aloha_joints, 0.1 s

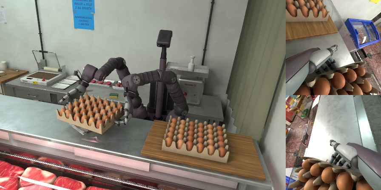R joints 9 2 10 92 -39 50 133, 650 -405 69, 78 33 -52, -4 -81 -58, 0, tips 65 107 93, 22 60 135, 4 61 144, -12 52 135, -29 48 115. L joints -56 40 -22 65 -28 58 145, 707 -132 69, 59 -61 -53, -28 -77 57, 0, tips 68 -105 94, 22 -58 135, 5 -61 144, -12 -52 135, -30 -48 115. Torso joints 537. Camera 1664 246 669, -89 -21 -40, -25 97 5
[-0.979, 0.700, -0.385, 1.133, -0.484, 1.009, 2.539, 0.00, 0.068, -0.105, 0.094, 0.022, -0.058, 0.135, 0.005, -0.061, 0.144, -0.012, -0.052, 0.135, -0.030, -0.048, 0.115, 0.161, 0.032, 0.169, 1.607, -0.681, 0.874, 2.317, 0.00, 0.065, 0.107, 0.093, 0.022, 0.060, 0.135, 0.004, 0.061, 0.144, -0.012, 0.052, 0.135, -0.029, 0.048, 0.115, 0.537]

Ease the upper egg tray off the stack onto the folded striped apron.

[-1.003, 0.771, -0.391, 1.097, -0.514, 1.029, 2.562, 0.00, 0.068, -0.105, 0.094, 0.022, -0.054, 0.133, 0.005, -0.055, 0.142, -0.012, -0.052, 0.135, -0.029, -0.047, 0.115, 0.179, 0.039, 0.147, 1.632, -0.737, 0.851, 2.305, 0.00, 0.065, 0.107, 0.093, 0.022, 0.055, 0.134, 0.005, 0.055, 0.142, -0.011, 0.051, 0.134, -0.030, 0.048, 0.115, 0.537]
